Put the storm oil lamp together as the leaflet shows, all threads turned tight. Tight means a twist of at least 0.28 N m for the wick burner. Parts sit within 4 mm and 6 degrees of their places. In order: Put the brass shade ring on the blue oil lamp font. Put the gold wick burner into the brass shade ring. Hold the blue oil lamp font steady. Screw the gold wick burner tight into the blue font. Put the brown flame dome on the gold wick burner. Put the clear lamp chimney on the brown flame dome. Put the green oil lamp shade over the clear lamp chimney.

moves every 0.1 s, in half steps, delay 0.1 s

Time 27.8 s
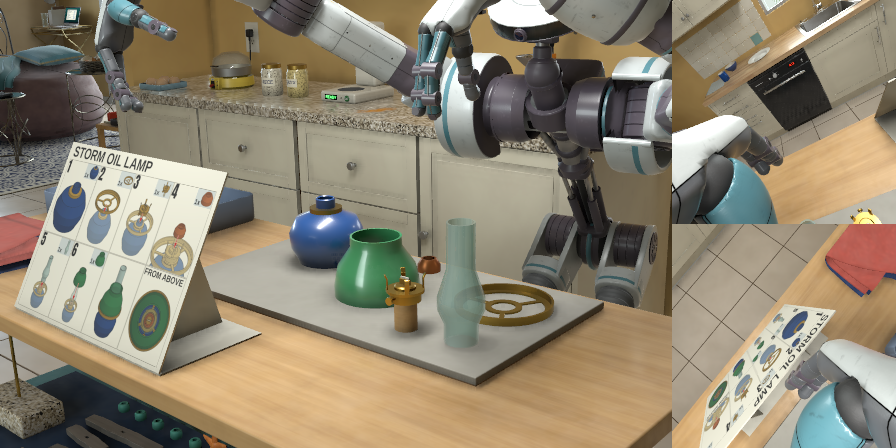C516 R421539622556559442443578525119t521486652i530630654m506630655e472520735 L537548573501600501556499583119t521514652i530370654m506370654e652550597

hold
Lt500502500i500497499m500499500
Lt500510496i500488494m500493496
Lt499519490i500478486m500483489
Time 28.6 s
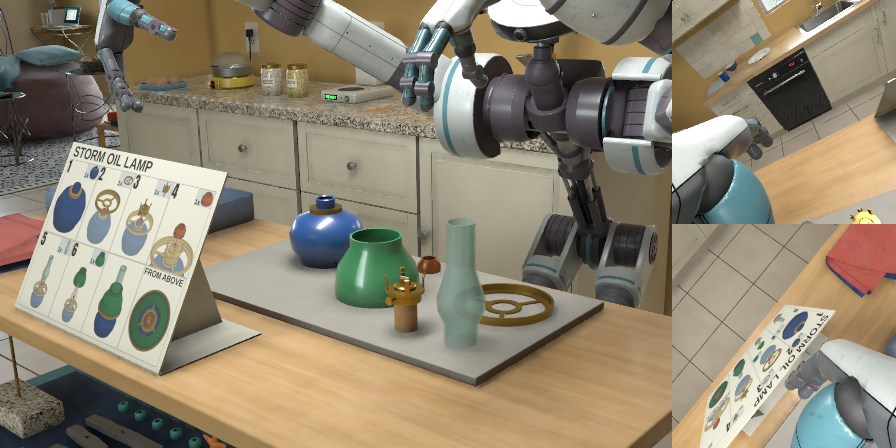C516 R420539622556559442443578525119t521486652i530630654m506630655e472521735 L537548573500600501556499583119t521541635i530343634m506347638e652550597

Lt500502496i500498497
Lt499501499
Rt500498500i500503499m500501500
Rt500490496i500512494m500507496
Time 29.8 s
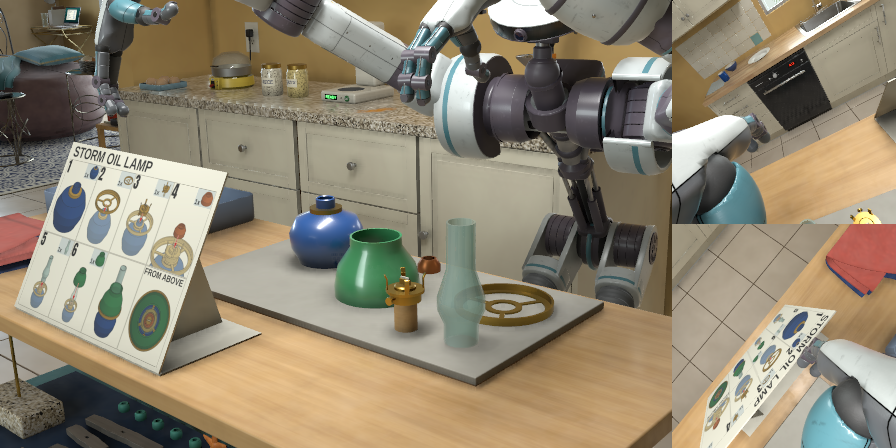C516 R420539622556559442443578525119t521455630i530659631m506660632e472521735 L537548573500600501556499583119t521545630i530340630m506340632e652550597

R511512512495496503500t500506504i500496505 L510512508500496498500t500494504i500505505m500505505
R521524528490492509500i500496504m500495505 L521526518500492498500i500505505m500505505
R530540542484490512500t500504504i500497503 L529540528497488497500t500498502i500501501m500501501
R542550556481486515500t500501500i500498501m500499500 L535554535497484495500t500496503i500504502m500502501
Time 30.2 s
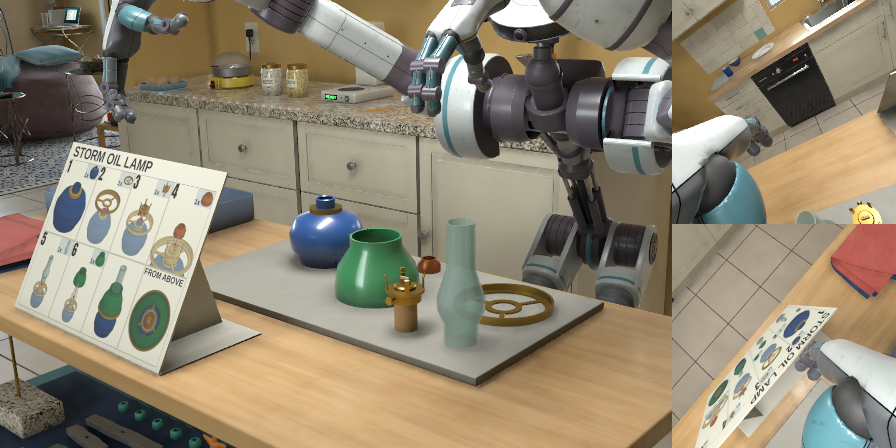C516 R425544626555559440437576517119t522461634i530654636m506654638e468520752 L541554576502600500551499586119t521539634i530345635m506345637e656552596

R550560564477484518500t500505503i500495502m500497500 L540566540497480495500t500499501i500502501m500501501e534518496
R555568569474482520500t500501502i500499500m500499500 L544578539499478494500t500497501i500503502m500502501e536516498
R560574572472480523500t500502501i500498501m500498501 L544590541498476492500t500501500i500499500e542500503
R561580578470478523500t500504503i500497503m500498502 L542600542498474490500i500499500e536496504
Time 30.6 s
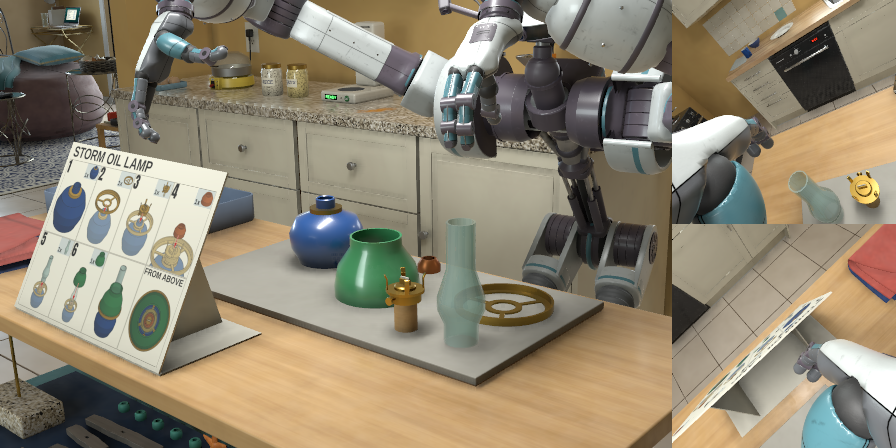C516 R434556638554557438427568499119t522464637i530651638m506652638e463525776 L549567584505600498539500592119t521537635i530348637m506346637e662556596

R564584580470476523500t500507504i500494504m500496502 L537604537498472490500t500501500e530488505
R563586578470476523500t500499500i500503499m500501500 L530606530498474492500e515496503
R563586576470476523500t500496498 L521608522498476492500e505490503
R562588574469476524500t500494498i500505497m500503499 L516614515498480492500e493506497
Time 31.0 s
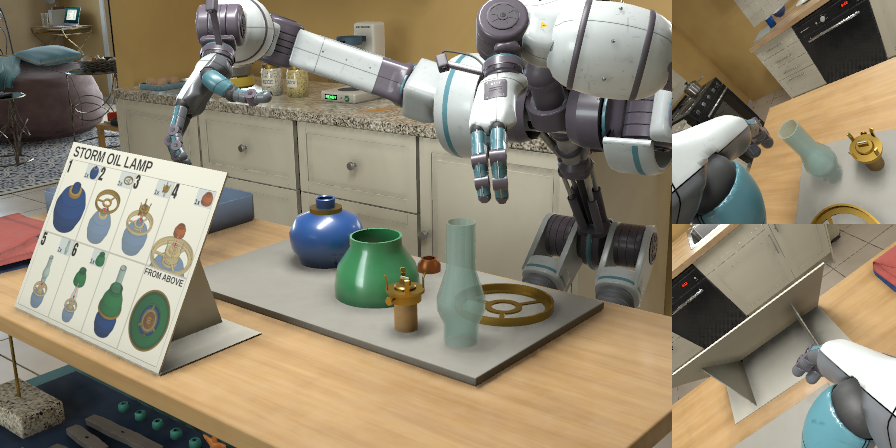C516 R449575656554553435417547470119t522465638i530651639m506652639e459553812 L558592591511599497518501598119t521538635i530346636m506347637e668554597

R560590574469476524500t500497499 L508608508499486494500e490526492
R560592572470476523500 L503604505499492496500e491538490
R557594569470476523500 L500590502500496498500e496536491
R554596566470476521500 L500572500e498534492
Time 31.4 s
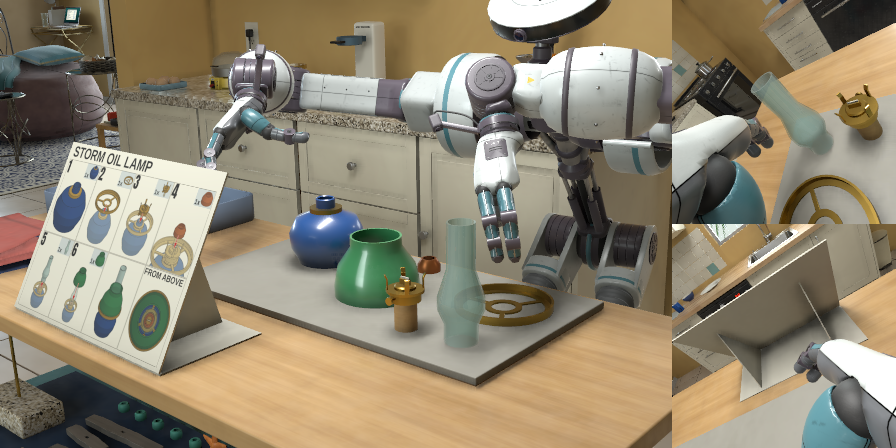C516 R461592668555550433417525451119t522463637i530652638m506653639e462578828 L559611592514599497511502599119t521538635i530346636m506347637e667559595

R546588555474480520500e561632570 L500548500e499524496
R535578543477484518500e558598554 L500532500e500514498
R520556526484488512500e541562536 L500512500
R510540516491492506500
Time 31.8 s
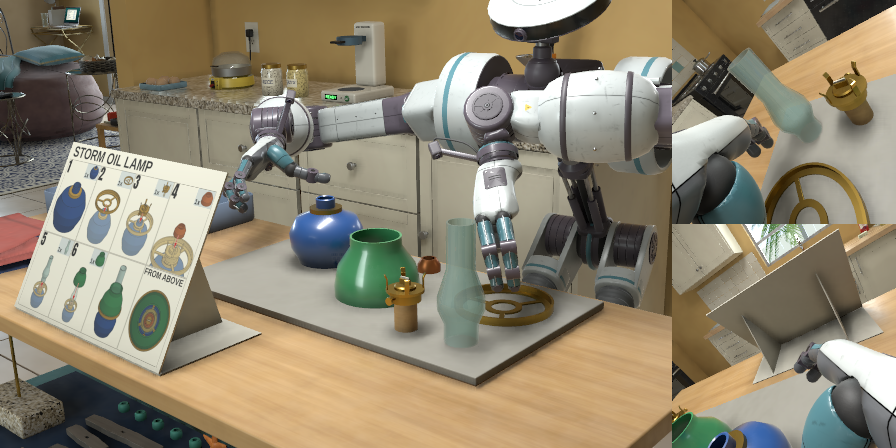C516 R470610679557546431422501437119t522462637i530652638m506653639e476610845 L559621592515599497511502599119t521538635i530346636m506347637e666564594

R503518505
hold
hold
R500500500
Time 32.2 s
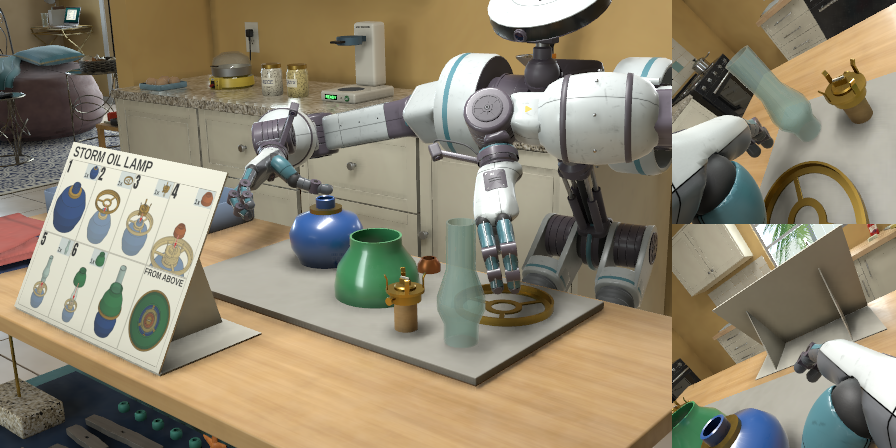C516 R471612680557545432424500436119t522462637i530652638m506653639e478612846 L559621592515599497511502599119t521538635i530346636m506347637e666564594

L500502500t500499502i500502501m500500501
L502506498t500498503i500501500m500499500
L503514497t500497502i500502501m500501500
L505530497t500499502i500502502m500502502
L506542499t500499500i500500501m500501500
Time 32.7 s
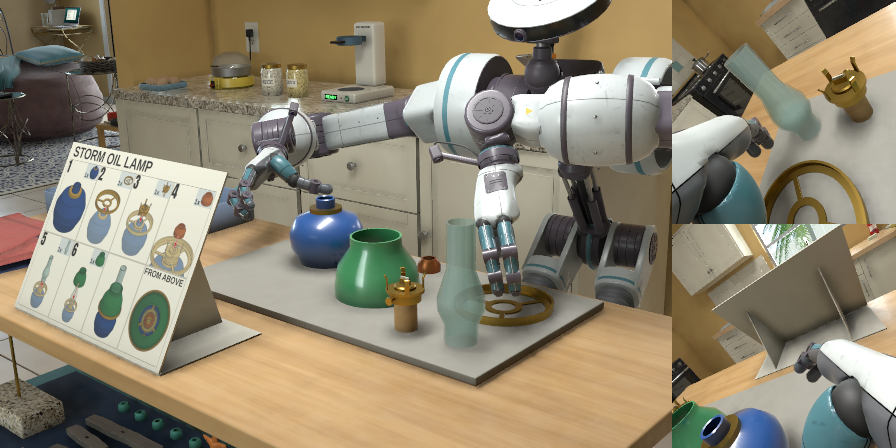C516 R471612680557545432424500436119t522462637i530652638m506653639e478612846 L560622592515599497511502599119t521536638i530348637m506346638e667565594

L504544499t500497502i500501501m500501501
L502538500t500501500m500501501
L500526500t500501499m500500501e498510498
Re500500500 L500516500t500498501i500503502m500501501e498500500
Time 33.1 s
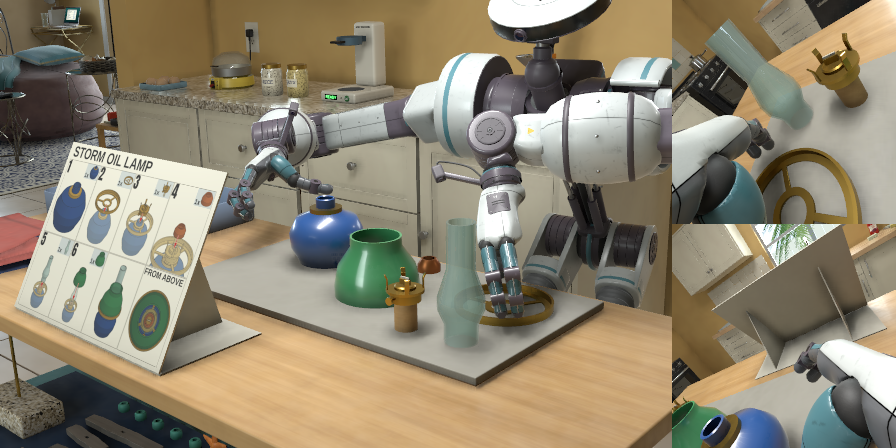C516 R471612680557545432424500436119t522462637i530652638m506653639e478612846 L560632592515599497511502599119t521535639i530349638m506348639e667570593

Lt500494504i500505503m500502501
hold
Lt500503499i500498500m500500501
Lt500504498i500497499m500499500
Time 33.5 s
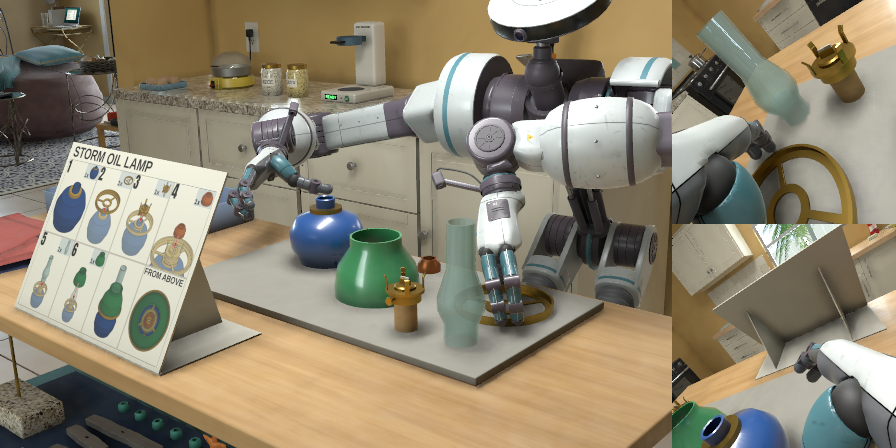C516 R471612680557545432424500436119t522462637i530652638m506653639e478612846 L560633592515599497511502599119t521531642i530353641m506350640e667570593

Lt500501499i500499500m500501500
Lt500496502i500503502m500503501
Lt500499500i500501501m500501501
Lt500497501i500504503m500503504
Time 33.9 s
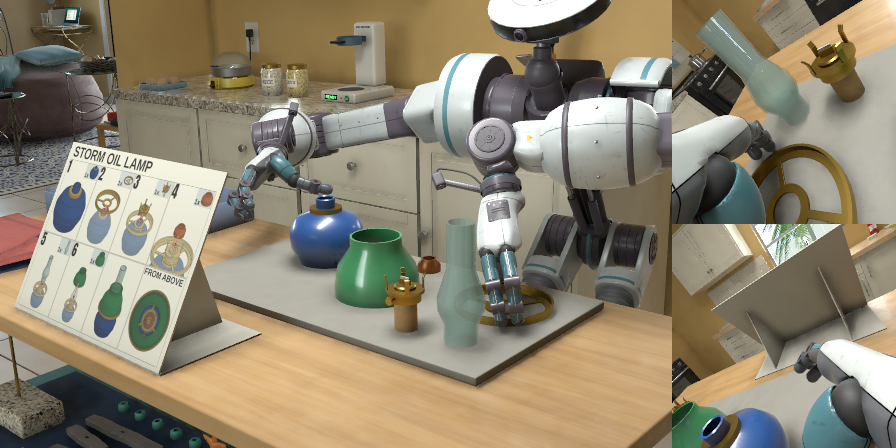C516 R471613680557545432424500436119t522462637i530652638m506653639e478612846 L560633592515599497511502599119t522532641i530352641m506350640e667570593

Lt500495503i500506505m500506506
Lt500491505i500510507m500510507
Lt500492506i500505504
Lt500498501i500500499m500498498
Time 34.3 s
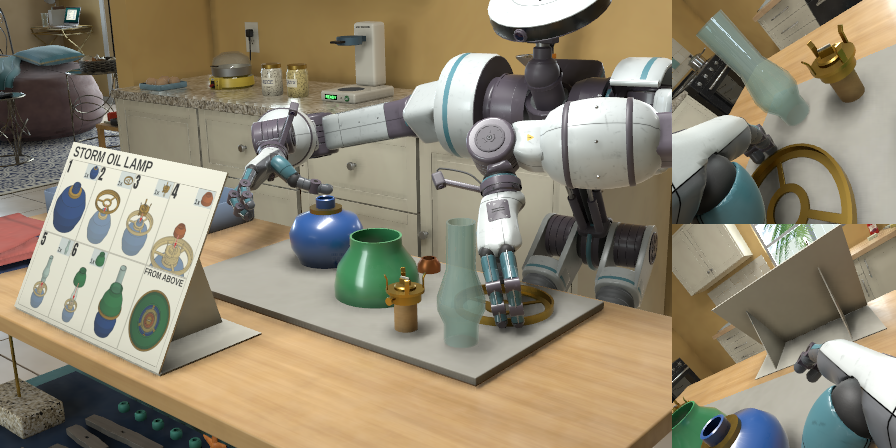C516 R471612680557545432424500436119t522462637i530652638m506653639e478612846 L560633592515599497511502599119t521529643i530357646m506358647e667569594

Lt500495501i500502499m500498497
Lt500492502i500504500m500499498
Lt500493502
Lt500493503i500508504m500503502
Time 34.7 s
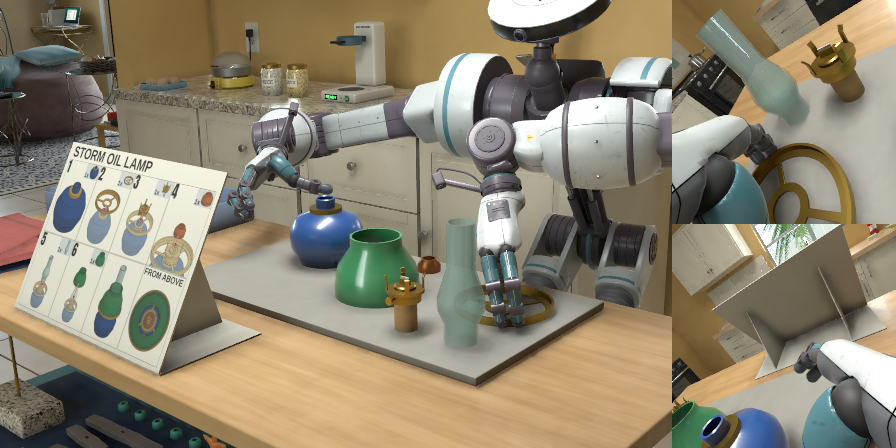C516 R471613680557545432424500436119t522462637i530652638m506653639e478612846 L560633592515599497511501599119t521527644i530356644m506356645e667570593

hold
Li499508504
L500498502
L497488503
L493472506500504500500
L485446514500508500500
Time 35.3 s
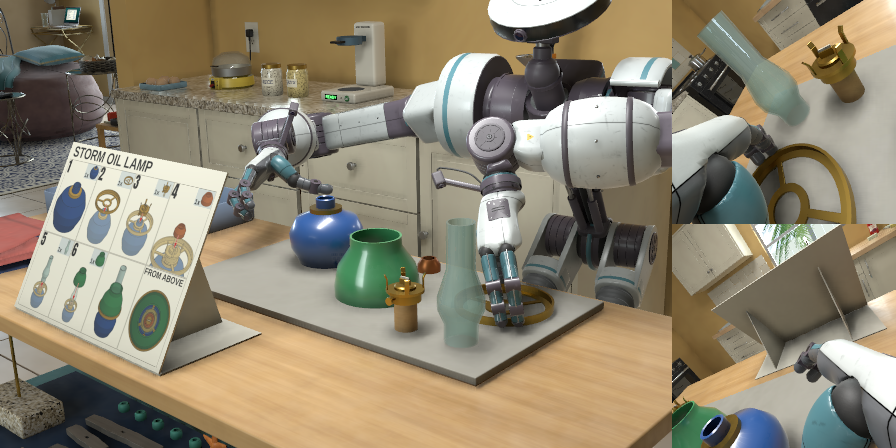C516 R471613680557545432424500436119t522462637i530652638m506653639e478612846 L560631592514599497511502599119t521527644i530357645m506357646e667569594

L477424524500510500500e484462504
L461410538500512500500e466450506
L450406549500514500500e452446507
L436414562500516500500e438454506
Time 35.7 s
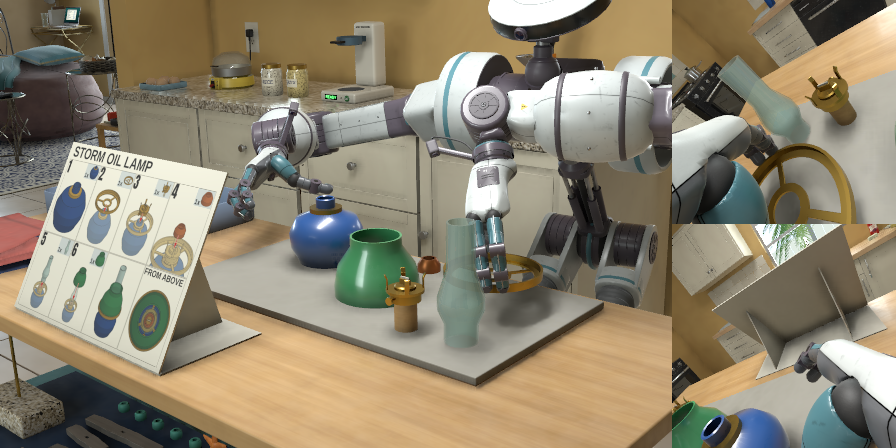C516 R471612680557545432424500436119t522462637i530652638m506653639e478611846 L554616598514599495519502598119t521527644i530357645m506357646e661560595

L425424568500516500500e424454509
L419438574502516500500e412460512
L416446579502516500500e415440522
L414454581500516500500e413430530
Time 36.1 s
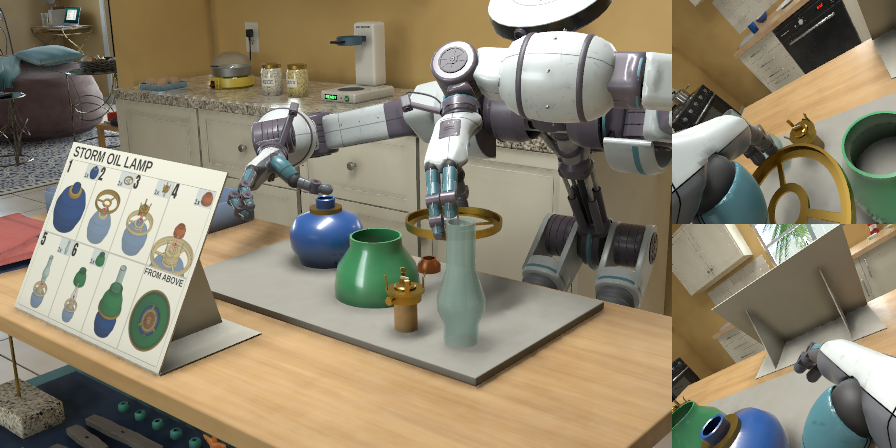C516 R471613680557546432424500436119t522462637i530652638m506653639e478612846 L541602610514599494529502596119t521527644i530357645m506357646e648553596

L416462583500516500500e411442533
L413472584500516502500e407464532
L409476585500516502500e403478533
L407484585500516502500e401486535
